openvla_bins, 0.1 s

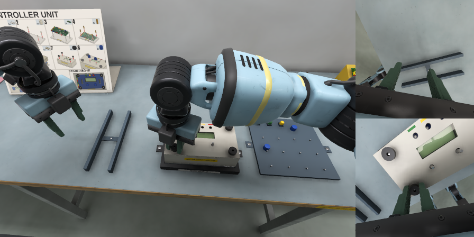R -8 74 462, 0 65 76, 92 30 -26, 20. L -294 15 476, 0 65 76, 54 -63 55, 55. Base. Head 4 50. Camera 1291, 0 -64 -77

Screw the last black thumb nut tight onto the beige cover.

128 128 128 129 155 160 26 128 128 128 128 128 128 128 128 128 128 128 128
